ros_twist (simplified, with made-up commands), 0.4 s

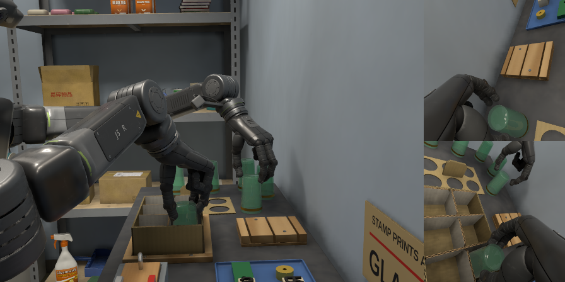R 517 -55 82, 1 1 -100, 70 71 1, 38, tips 15 19 124, 24 72 126, 6 72 126, -10 43 56, -22 42 51. L 663 164 88, 0 0 -100, -71 70 0, 52, tips 15 -13 124, 23 -81 125, 7 -80 125, -10 -40 66, -21 -39 60. Base. Camera 551 -802 328, 2 99 -16, 100 -3 -2

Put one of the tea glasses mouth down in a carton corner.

right_twist: {linear: {x: 0.000, y: -0.002, z: 0.023}, angular: {x: 0.00, y: 0.00, z: 0.00}}
right_gripper: {position: 0.048}
right_thumb: {thumb_x: 0.000, thumb_y: -0.010, thumb_z: 0.000}
right_index: {index_x: 0.000, index_y: 0.014, index_z: 0.000}
right_middle: {middle_x: 0.000, middle_y: 0.017, middle_z: 0.001}
right_ring: {ring_x: -0.001, ring_y: -0.001, ring_z: 0.004}
right_little: {little_x: 0.000, little_y: 0.000, little_z: 0.000}
left_twist: {linear: {x: 0.000, y: 0.000, z: -0.020}, angular: {x: -0.01, y: 0.00, z: -0.01}}
left_gripper: {position: 0.039}
left_thumb: {thumb_x: 0.000, thumb_y: -0.012, thumb_z: 0.000}
left_index: {index_x: 0.000, index_y: 0.016, index_z: 0.000}
left_middle: {middle_x: 0.000, middle_y: 0.013, middle_z: 0.000}
left_ring: {ring_x: 0.000, ring_y: 0.000, ring_z: 0.000}
left_little: {little_x: 0.000, little_y: 0.000, little_z: 0.000}
cmd_vel: {linear: {x: 0.000, y: 0.000}, angular: {z: 0.000}}
